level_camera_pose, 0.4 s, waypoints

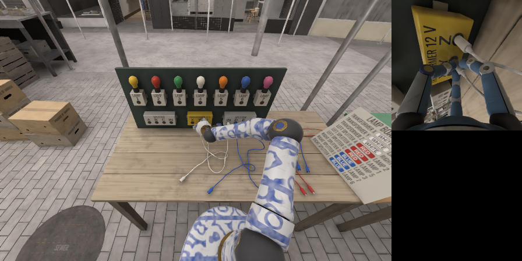R 29 666 700, -17 52 83, -31 77 -55, 10, tips 0 -9 145, 14 6 146, -13 6 146. Base. Head 0 46. Camera 774, 0 72 70, 100 0 0
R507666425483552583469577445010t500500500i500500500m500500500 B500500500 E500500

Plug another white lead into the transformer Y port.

R507666426483554583469577444000t500504498i486495493m513496493
